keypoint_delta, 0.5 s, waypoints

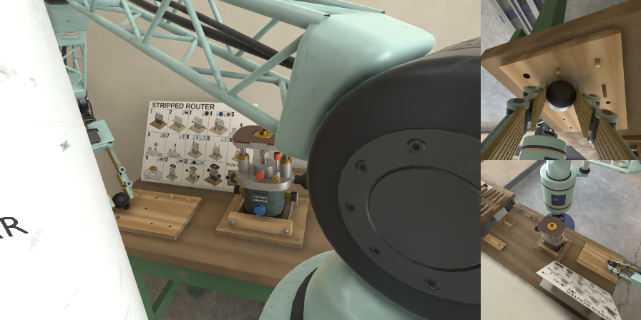R -404 465 711, 44 78 -44, 71 0 71, 46. Base. Camera 1276, -3 45 89, 100 6 0

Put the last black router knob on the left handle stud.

R508469500510498506495499493 B500500500
